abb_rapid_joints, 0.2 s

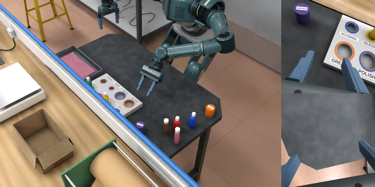R joints 115 60 -105 117 -77 84 -35, 411 -235 165, 8 9 -99, 100 0 8, 110. L joints 102 53 -115 106 -133 59 82, 586 282 98, 69 13 -71, 19 -98 1, 52. Torso joints 321. Base. Camera 1327 1141 1212, -45 -54 -71, -76 65 -1
T_ROB_R: MoveAbsJ [114.7,60.3,-104.8,116.9,-77.0,83.9,-35.2], vmax, fine, tool0;
T_ROB_R: g_MoveTo 110.0;
T_ROB_L: MoveAbsJ [102.3,53.3,-114.8,106.4,-133.1,58.8,81.9], vmax, fine, tool0;
T_ROB_L: g_MoveTo 52.0;
Set_torso [320.8];
Set_base [0.0,0.0,0.0];

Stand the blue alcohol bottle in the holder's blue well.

T_ROB_R: MoveAbsJ [114.6,60.3,-104.9,117.0,-77.2,83.7,-35.1], vmax, fine, tool0;
T_ROB_L: MoveAbsJ [103.5,59.1,-116.2,110.6,-134.8,60.4,83.4], vmax, fine, tool0;
Set_torso [322.4];
Set_base [0.0,-0.3,0.0];
